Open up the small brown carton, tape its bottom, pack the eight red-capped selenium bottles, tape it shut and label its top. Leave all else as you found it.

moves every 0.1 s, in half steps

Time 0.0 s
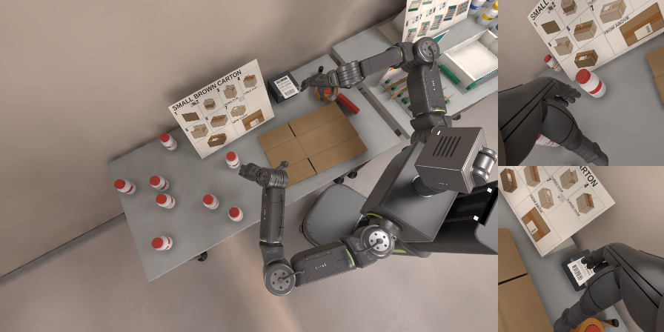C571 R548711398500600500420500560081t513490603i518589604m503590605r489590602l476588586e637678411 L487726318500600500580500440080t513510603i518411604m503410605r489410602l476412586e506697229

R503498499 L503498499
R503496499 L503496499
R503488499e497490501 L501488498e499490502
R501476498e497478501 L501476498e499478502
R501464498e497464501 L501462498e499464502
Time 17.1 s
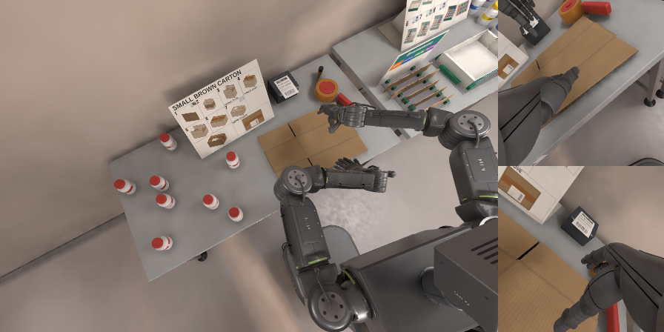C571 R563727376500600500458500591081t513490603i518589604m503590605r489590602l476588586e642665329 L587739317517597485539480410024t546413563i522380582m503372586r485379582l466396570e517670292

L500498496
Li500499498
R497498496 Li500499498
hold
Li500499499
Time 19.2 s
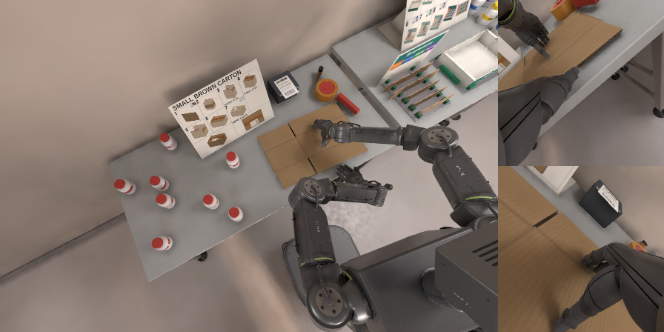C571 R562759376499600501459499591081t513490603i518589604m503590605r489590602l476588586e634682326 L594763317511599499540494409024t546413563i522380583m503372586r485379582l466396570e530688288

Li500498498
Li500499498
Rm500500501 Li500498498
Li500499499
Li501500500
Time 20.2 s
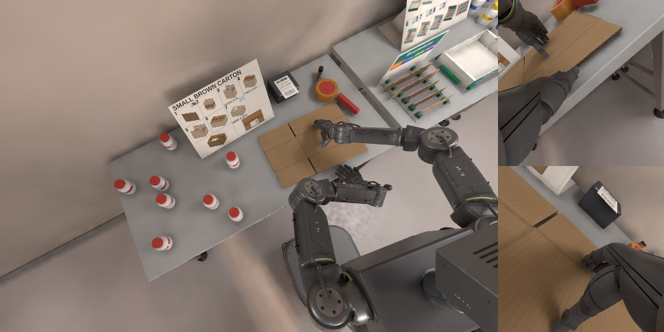C571 R562759376499600502459498591081t513489603i518589604m503589606r489590602l476588586e634683326 L594764317511599499540495409024t546413563i523380581m503372586r485379582l466396570e530688287

hold
hold
Rt501502501
hold
Rm500502501 L497502501
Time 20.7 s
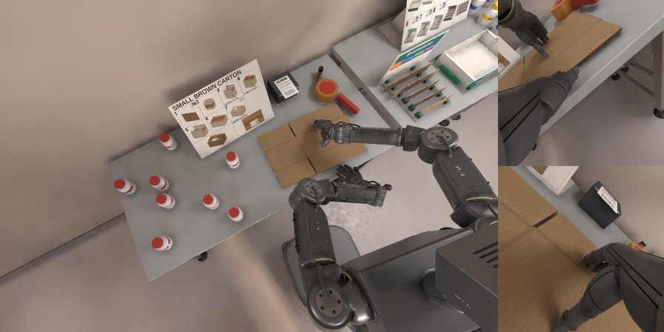C571 R562759376499600502459497591081t513489603i518589604m503589606r489590602l476588586e634683326 L594764317511599499540495409024t546413563i523380581m503372586r485379582l466396570e530688287

L496508503502500501500e497514494
Rm501502500 L495514504504500502500e497522489
L493514508e495524488
L492508510e492520489
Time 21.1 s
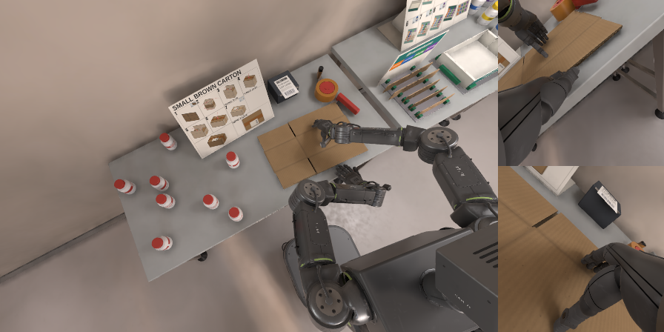C571 R562759376499600502459497591081t513490603i518589604m503589605r489590602l476588586e634683326 L594765318510599500540496409024t546413563i523380581m503372586r485379582l466396570e530691286

Rm500502500 L493504512e491518491
L493500512503500499500e490514492
Rt500501500 L494498511504500500500e498502499
Rm500502501 L496496507508500502500e507486508
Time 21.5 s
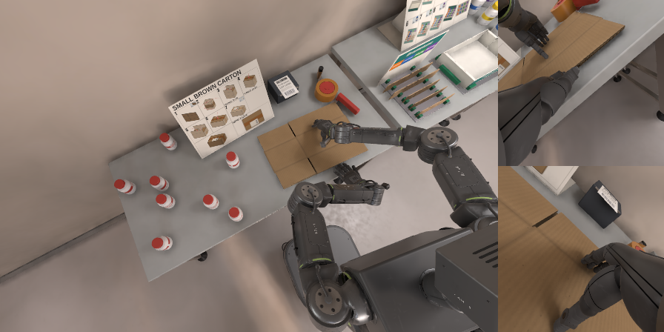C571 R562759376499600502459498591081t513490603i518589604m503590605r489590602l476588586e634683326 L593765320510599501540497409024t546413563i523380581m503373588r485379582l466396570e529693285

L497494505507500504500m501498498e511476513
L497490505507500504500m501497496e515470515
L497486505509498505500e516464516
L496482507510498503500m500496495e518460517
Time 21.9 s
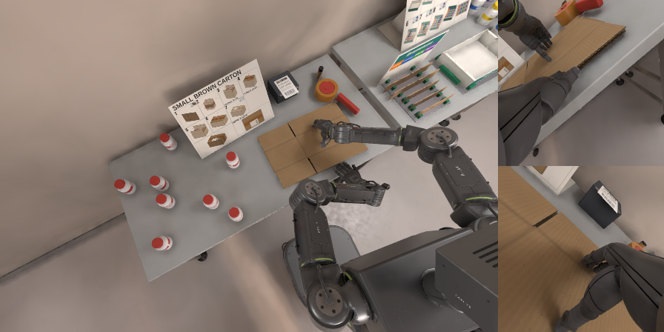C571 R562759376499600502459498591081t512490603i518589604m504591605r489590602l476588586e634683326 L593765320508600504540501409023t546413563i523380581m504374589r485379582l466396570e530689287

Rt501500500 L495476509m500496496e513456518
Rm500500501 L492468510505500503500m500495495e505458516
L491464513m500494494e497462514
Rm500499501 L490460515e493466512
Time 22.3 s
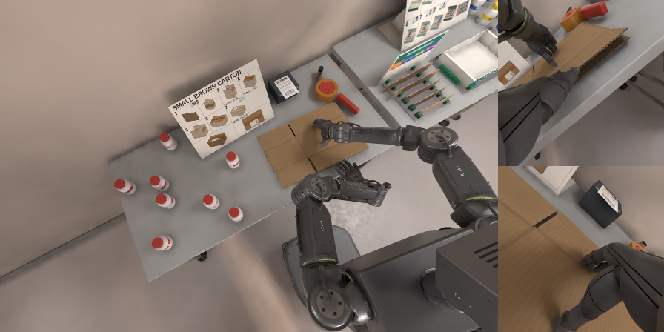C571 R562759376499600501459498591081t512491603i518589604m504591605r489590602l476588586e634683326 L592761322507599508541504409021t546413563i523380581m504377592r485379582l466396570e532683290

Rt501500500 L489460519m500490489e490470510
Rt501500500m500498501 L489462521m500488487
Rt502500499m500497501 L490472518m499487485r499498498
Rt502500499 Lm499487483
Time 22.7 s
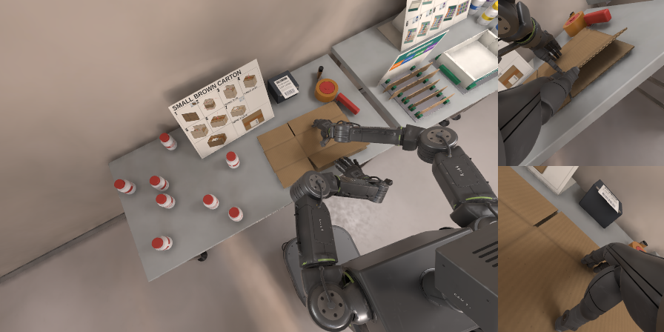C571 R562759377500600501459499591081t512492603i518589604m504593605r489590602l476588586e634682326 L591756324507599508541505409022t546413563i523380581m504376592r485378582l466396570e531679291

Rt502500500m499495501 Lm499487482
Rt503502501m499494501 L494496506m499489485
Rm499493501 Lm499491487
Rm499492501
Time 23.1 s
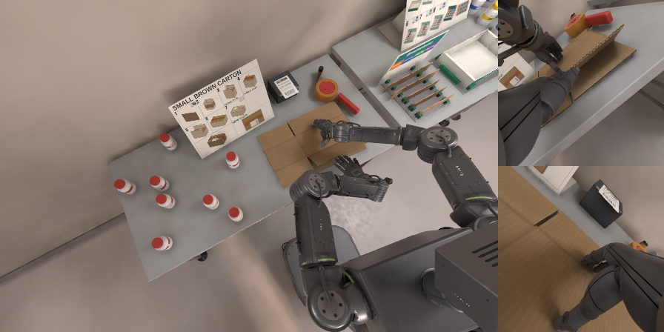C571 R562759377500600501459499591081t513493603i518589604m504594605r489590602l476588586e634682326 L591755325507599508541505409025t546413563i523380581m503370585r485377581l466396570e530679291

Rm499491501 Lm500495492
Rt502501500 Lm500495492
Rm500491502 Lm501495492
Rt502501500m500491502 Lm501493489
Rm500490502 Lm501495492
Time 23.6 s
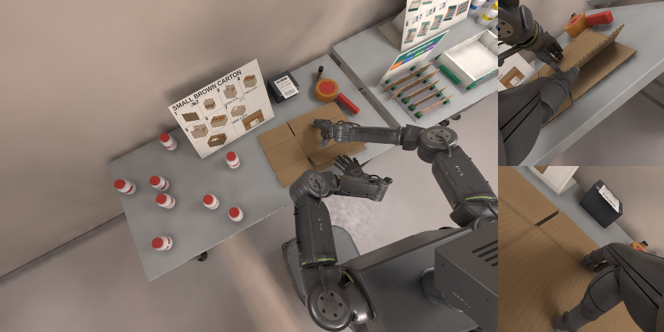C571 R562759377500600501459499591081t513492603i518589604m503592605r489590602l476588586e634682326 L591755325507599508541505409025t546413563i523380581m503371585r485377581l466396570e530679291

Rt502502501 Lm501493488
Rm500489502 Lm501495492
R501510494498500499500 Lm502493488
Rm500489502 Lm502496491
Rt502501500 L498498495500500500500m502494487
Rm500489502 L505498473496500498500m501494488e505490503
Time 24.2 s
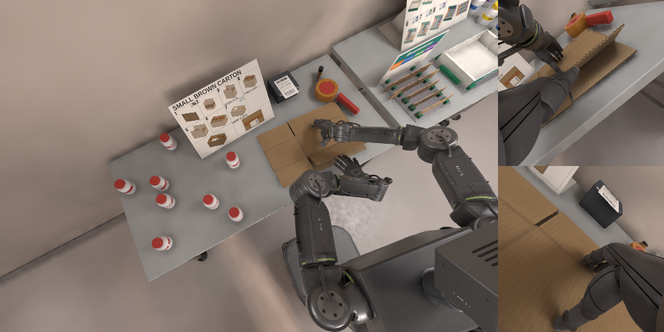C571 R562759377500600501459499591081t513493603i518589604m503591605r489590602l476588586e634682326 L591755325507599508541505409024t546413563i523380581m504372585r485377581l466396570e530679291

L514506449491502495500m501490484e510488503
Rm500489502 L514532446m501494491e507516495
L506560460m500496495e501554482
Rt499499500m500488502 L498566483496500498500m499504508e495568477
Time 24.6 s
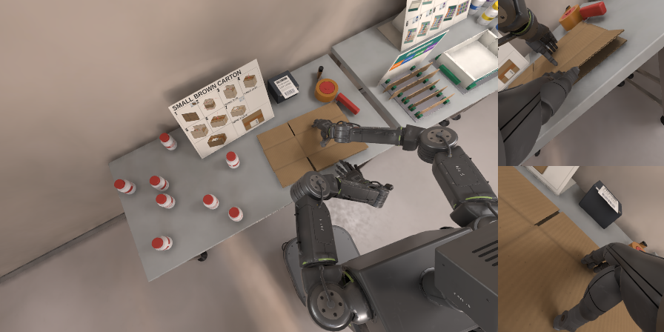C571 R562759377499600502459498591081t515493603i518589604m503591605r489590602l476588586e634683326 L592758318509600505540501409028t546413563i523380581m505364573r485377581l466396570e531680291

L487552502m499505510e488556480
Rt498499500 L482530515e484536484
L481512522e481522489
Rm501488502 L481502526m500502504e480516491
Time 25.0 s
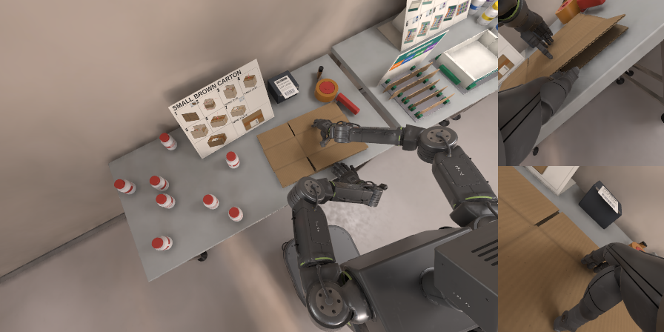C571 R562759377499600502459498591081t514492603i518589604m503590605r489590602l476588586e634683326 L590765320509600504540500409025t546413563i523380581m504369582r485377581l466396570e529687288

Rt499501500 L481496526m500502503e479514493
L482476520m500502503e472504496
Rt499502500 L483456514e472484505
L475444516
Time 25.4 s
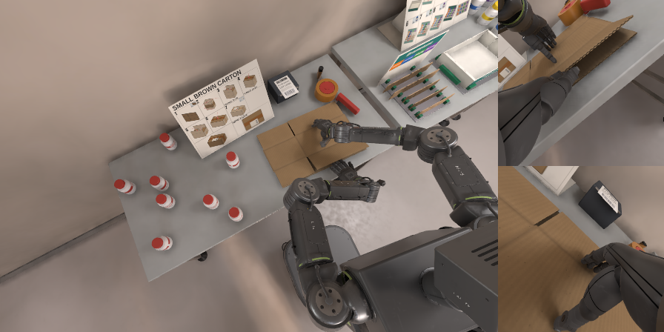C571 R562759377499600502459498591081t514492603i518589604m503590605r489590602l476588586e634683326 L588763323509600504540500409024t546413563i523380581m504372587r485377581l466396570e525688287

Rt498502500 L468444521
L458450527i500501501e453474502
L452456533i499500501e452484496
Rt496501500 L445466534m498497497
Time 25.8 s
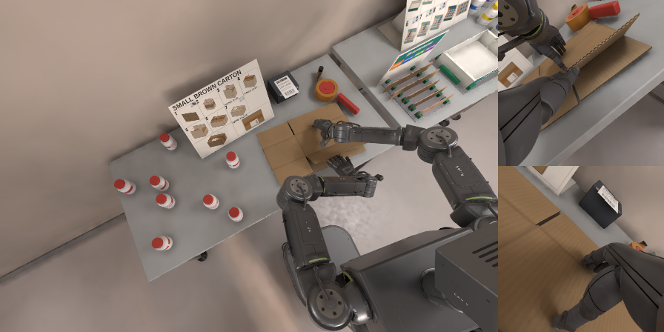C571 R562758376499600501459499591081t515493603i518589604m503588606r489590602l476588586e634682326 L583754327509599504540500408022t546413563i523382584m505374589r485377581l466396570e519684288

L442480532
Rt495501500 L443514517i499497496
Rm501491502 L446546498m498495494r500499498
Rt495502500 L450568491i500496496
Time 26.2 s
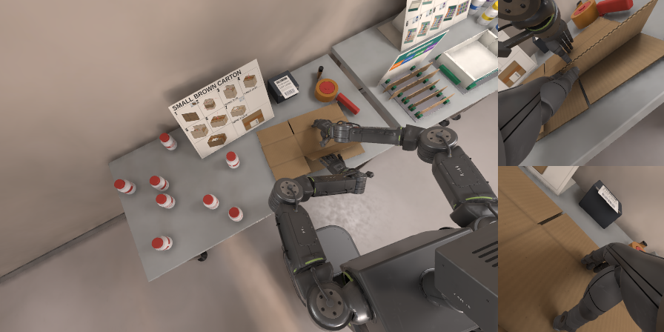C571 R562758377499600501459499591081t514492603i518589604m503588606r489590602l476588586e634682326 L575756329509600504540500408022t546413563i522382584m503373589r485378582l466396570e513684287

Rt495502500 L454570493i500495495m499495493r501500500
Rt495502500m501492501 L465556497m499496494e489522487
L478540499m500497495
Rm501493501 L489526499
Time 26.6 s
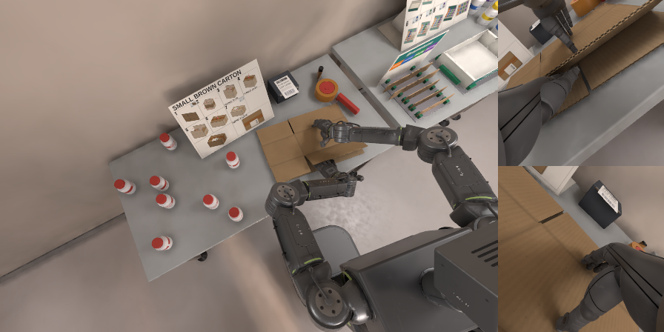C571 R562759377499600501459498591081t511493603i518589604m503587605r489590602l476588586e634683326 L570765329509600504540500409026t546413563i522377579m503370583r486378582l466396570e510689284

R503512495t498502500 L496520500m501498497
Rm501494501 Li500501501m501500501
Rt501499501m501494502 Lm501501502r499501501
Rt502498500m501495502 Lm501501502
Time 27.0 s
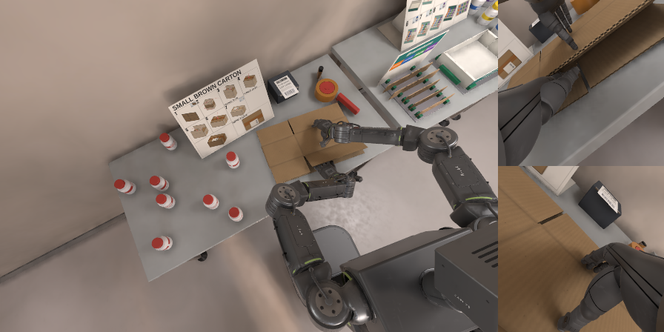C571 R562759377499600502459498591081t510493603i518589604m504588605r489590602l476588586e634683326 L569767329509599505541501409026t546413563i522378580m503369583r486377581l466396570e510690284

Rt503499500 Li500501501m501500500
Lm501501501r499501501
Rt503501501m500496502
Rt502502501
Lm502501502r499502502
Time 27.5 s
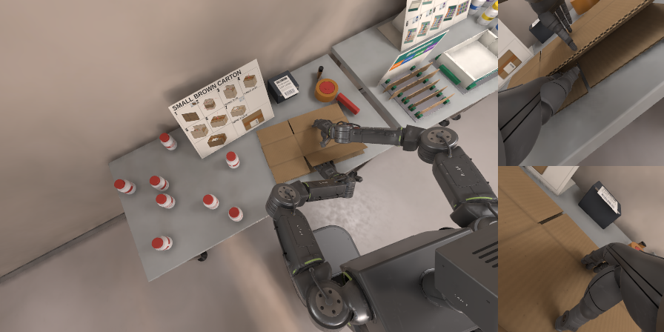C571 R562759377499600502459498591081t512493603i518589604m504588606r489590602l476588586e634683326 L569767329509599505541501409026t546413563i522379581m503369582r485377581l466396570e511690284

Rt502500500m500497501
Lm502503503
Rm500497501 Lm501502502r499502502
Rt502500500m499498501 Lm501502503r499503503
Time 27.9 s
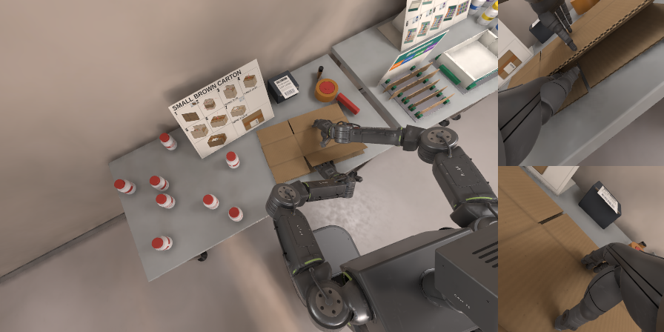C571 R562759377499600502459498591081t513493604i518589604m504588605r489590602l476588586e634683326 L569767329509600505541501409026t546413563i522379581m504369583r485378581l466396570e511690284

Lm501504504
Lm501505505
Rm500499501 Lm501503504r499503503
Lm501504505r499503504
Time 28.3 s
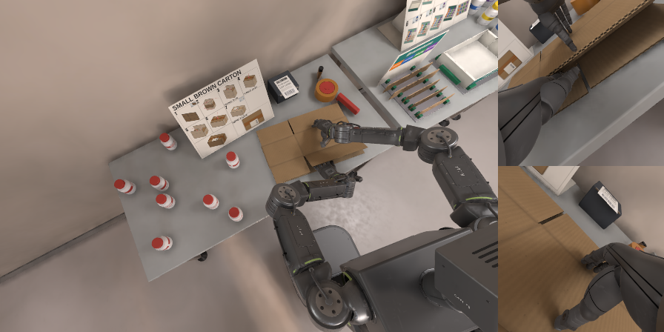C571 R562759376499600502459498591081t513493604i518589604m504588605r489590602l476588586e634683326 L569767329509600505541501409026t546413563i522379581m504369583r485378581l466396570e511690284

R500502496t500509502i500496501m500495500r500496500l500497502 Lm501505506r499502503
R501478494t500514501i500491501m500490500r500490500l500493504 Lm501504504r499503504
R507448492498500499500t499515501i500487501m500488500r500488500l500491504 Lm501505505r499503503
R523414487503496504500t500512500i500488500m500488500r500488500l501490504 Lm501506506
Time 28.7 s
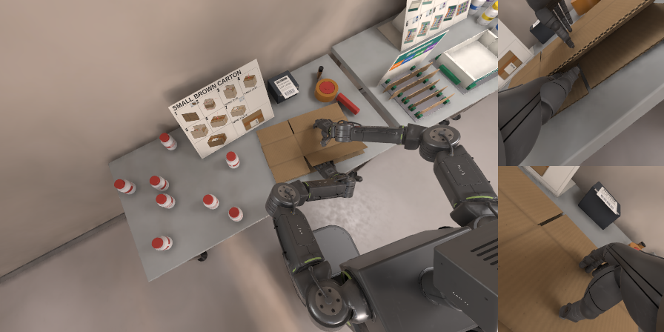C571 R562757376500600501459499591063t513504605i518580606m504580605r490581602l476582589e635681326 L569767329508600505541501409025t546413563i522379581m504370584r485378582l466396570e511690284

R545396481509490509500i500489500m500488500r500488500l501491503e588446505
R570404472517482514500t500506500i500490500m500489500r500488500l500491501e621452491
R592420466522476519500t500516498i500496500m500498500r500495500l500495501 Lm500506506r499502502
R603442461525472521500t500501500i500500499m500501500l500499500
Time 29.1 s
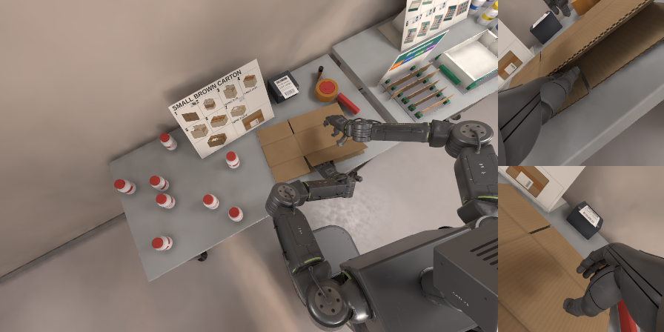C571 R572741373492599510452488587039t513517604i518568606m504569605r490568602l477571592e651674325 L569767329508600505541502409025t546413563i522379581m504371584r485379582l466396570e511690284

R609458459526470523500t500501500i500498500m500499500r500498500l500497500
R610472457528470524500t501511498i500490499m500492499 Lm501505506
R611482456528468524500t500498500i500497500m500497500r500498500l500498500 Lm501505506
R611490456528468524500m500498500 Lm501506507
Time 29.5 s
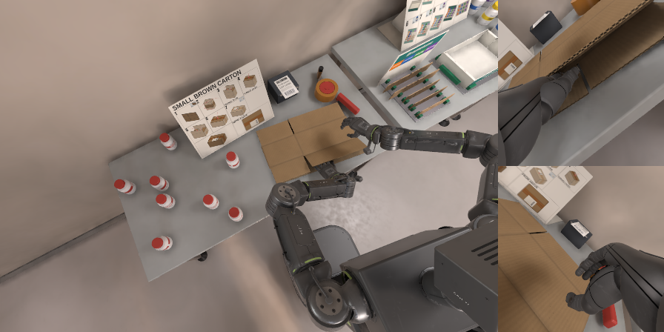C571 R588737367478595522442469575032t513519604i518563605m504565605r490566602l477568592e674674315 L569767329508600505541502409025t546413563i522379581m504370584r485379582l466396570e510690284

R605498457527470522500
R593504464523474520500l500499500
R576510469519478515500 Lm501507508r500501502
R564512474516480513500
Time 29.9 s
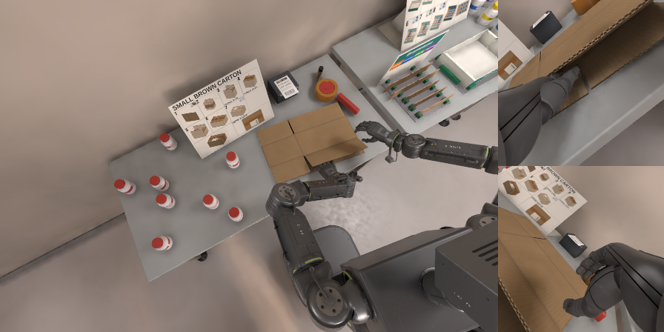C571 R601737362465589530437454562039t513513604i518565605m504565605r490566602l477567592e688676301 L569767329508600505541502409025t546413563i522379581m504370585r485378582l466396570e510690284

R555516475514480512500
R551524478513482509500 Lr500501500
R550534479511486508500 Lr500501501
R554542484511490506500e502608396 Lm501508507r499500500
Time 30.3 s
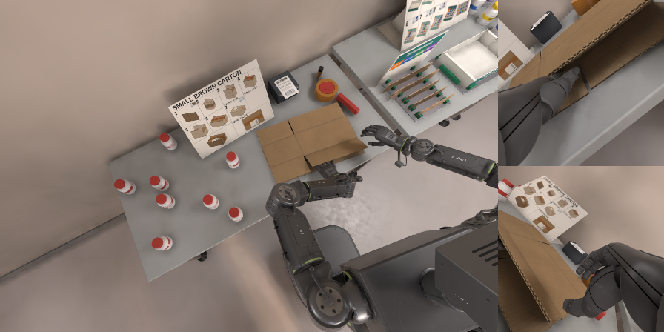C571 R608740359456584532434446552039t513513604i518565605m504565605r490566602l477567592e693685289 L569766329508600506541502409025t546413563i522379581m504370585r485378582l466396570e510690284

R553542486511492506500e492600402 Lr500501501
R544532490
Lr500502502
R512508495 Lm500507507r500501501
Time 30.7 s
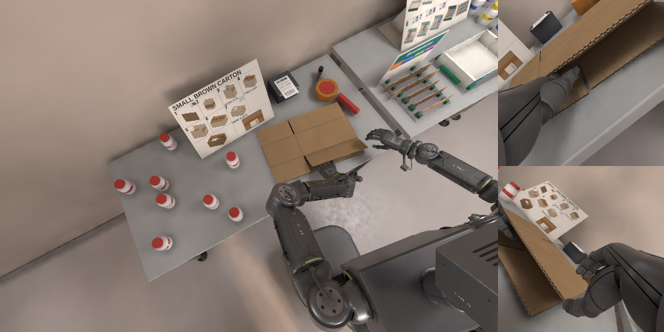C571 R614744357454582533434443548039t513513604i518565605m504565605r490566602l477567592e692697277 L569767329508600506541502409025t546413563i522379581m504371585r485379582l466396570e510690284

hold
hold
hold
R476512489500510500500
R453528486500518500500
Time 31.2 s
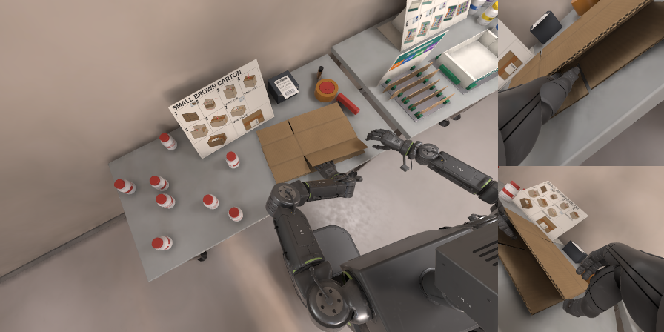C571 R614745357454582534434443549039t513513604i518565605m504565605r490566602l477567592e692698276 L569767329508600506541502409025t546413563i522379581m504371585r485378582l466396570e511690284

R443544492500518500500 Lm501507508
R448550503 Lr500501501
R466540509
Lm500508509
